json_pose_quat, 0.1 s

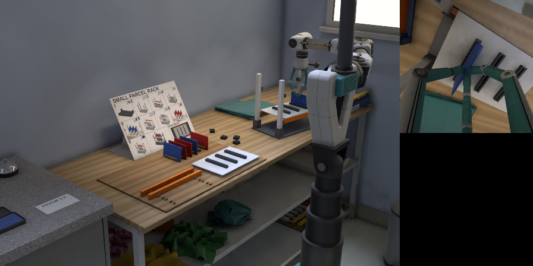R 516 -678 164, 1 0 -100, 22 98 1, 0, tips 0 -8 199, 5 4 199, -4 4 199. Base. Camera -752 1661 945, 60 -72 -36, -77 -64 0
{"arm": {"position": [0.516, -0.678, 0.164], "rotation": [0.006, 0.111, 0.994, 0.002], "gripper": 0.000, "thumb": [0.000, -0.008, 0.199], "index": [0.005, 0.004, 0.199], "middle": [-0.004, 0.004, 0.199]}, "base": [0.000, 0.000, 0.000]}

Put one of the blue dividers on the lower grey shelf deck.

{"arm": {"position": [0.516, -0.678, 0.161], "gripper": 0.004, "thumb": [0.000, 0.004, 0.195], "index": [-0.010, -0.004, 0.192], "middle": [0.009, -0.005, 0.193]}}
